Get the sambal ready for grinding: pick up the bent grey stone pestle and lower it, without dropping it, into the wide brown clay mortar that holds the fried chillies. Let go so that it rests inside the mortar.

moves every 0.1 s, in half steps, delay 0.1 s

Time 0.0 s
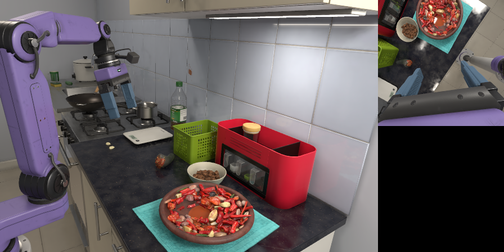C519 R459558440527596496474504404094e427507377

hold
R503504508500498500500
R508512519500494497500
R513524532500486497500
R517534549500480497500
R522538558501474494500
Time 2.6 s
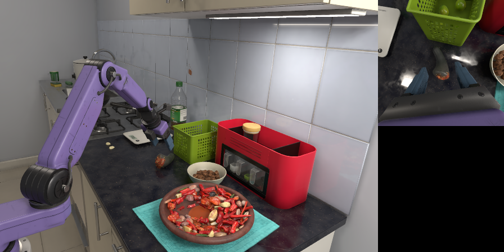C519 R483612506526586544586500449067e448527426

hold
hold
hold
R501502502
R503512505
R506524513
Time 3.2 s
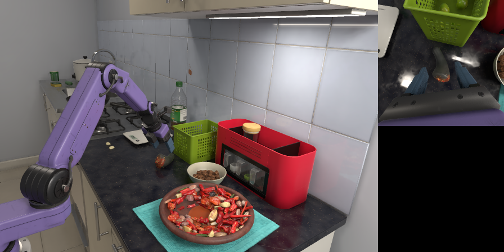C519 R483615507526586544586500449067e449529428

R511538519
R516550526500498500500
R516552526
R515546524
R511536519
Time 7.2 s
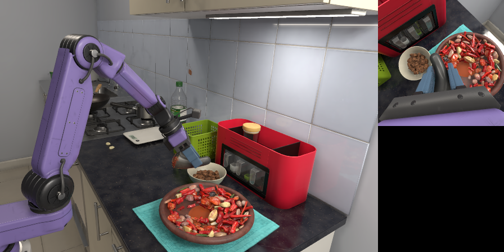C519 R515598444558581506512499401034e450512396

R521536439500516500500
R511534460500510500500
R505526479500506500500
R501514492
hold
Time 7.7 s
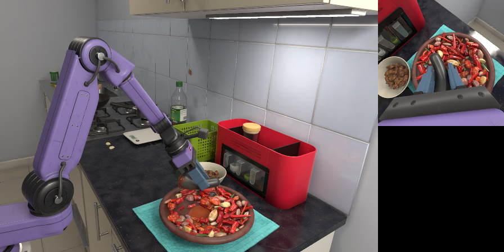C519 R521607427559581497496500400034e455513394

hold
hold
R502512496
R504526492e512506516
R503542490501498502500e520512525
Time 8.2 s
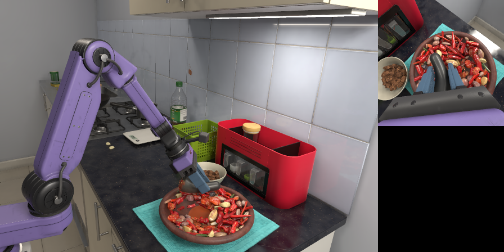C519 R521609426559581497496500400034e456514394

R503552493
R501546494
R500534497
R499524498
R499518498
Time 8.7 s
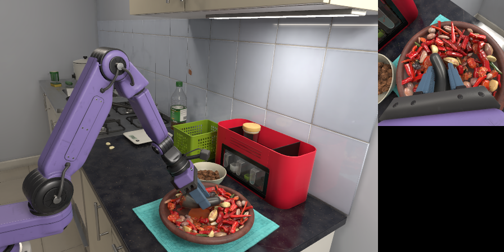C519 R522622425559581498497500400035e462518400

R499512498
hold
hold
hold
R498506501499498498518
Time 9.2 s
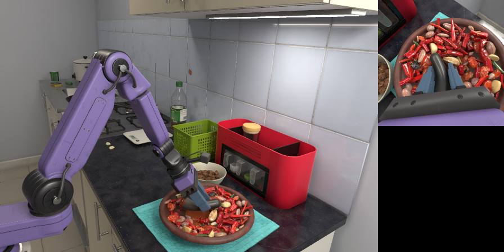C519 R522623424558581499497501400035e464519401

hold
hold
hold
hold
R498490501
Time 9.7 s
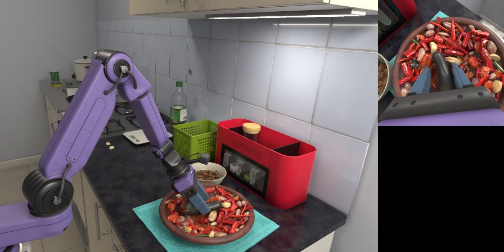C519 R522624424558581499497500400053e464520401

R496476501500500500540
R493462500500502500540
R490450500500502500512
R486436500
R483428500
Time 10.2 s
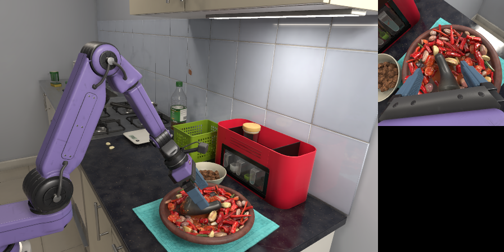C519 R520614424559581498497501400093e458515398

R481434501
R484444502
R488456501
R493470500e476492490
R496484501
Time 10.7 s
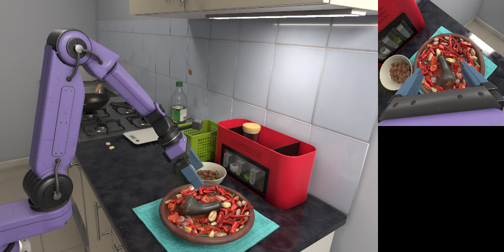C519 R516598425559581499497501400094e446509389

hold
hold
hold
hold
hold
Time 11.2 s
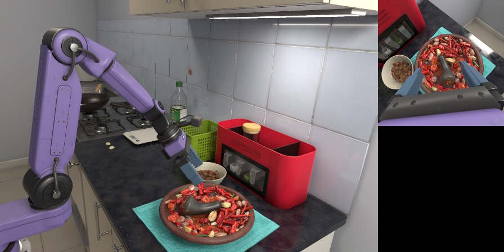C519 R515597425559581498497500400094e444509389

hold
hold
hold
hold
hold
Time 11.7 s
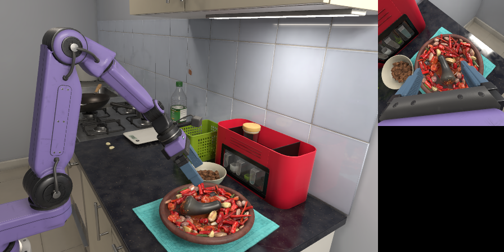C519 R515597425559581498497500400094e444509389

done
